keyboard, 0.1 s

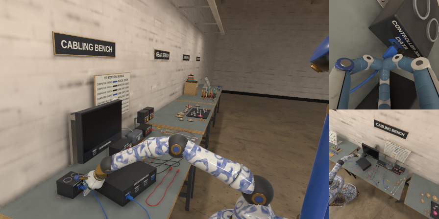R -356 659 891, -54 77 36, 15 -33 93, 0, tips 0 -9 136, 7 1 133, -5 4 137. Base. Camera 702, 1 24 97, 100 -6 0

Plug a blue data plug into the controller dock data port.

> d5 s2 z31 B 1 0 0.0
